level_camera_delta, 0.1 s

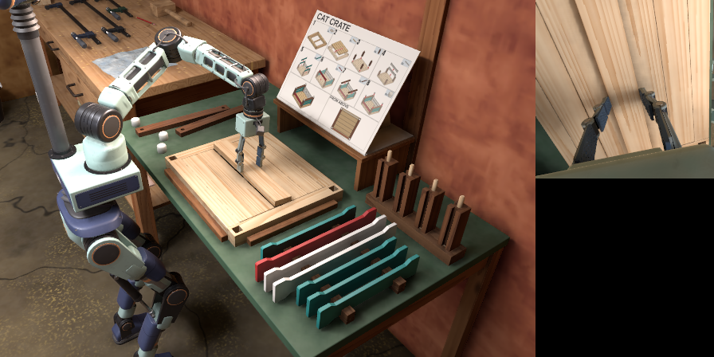R -58 919 1365, -7 100 -5, -84 -9 -54, 63. Base. Camera 1001, 0 58 81, 100 0 0

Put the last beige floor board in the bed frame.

R502500502500500500490 B500500500
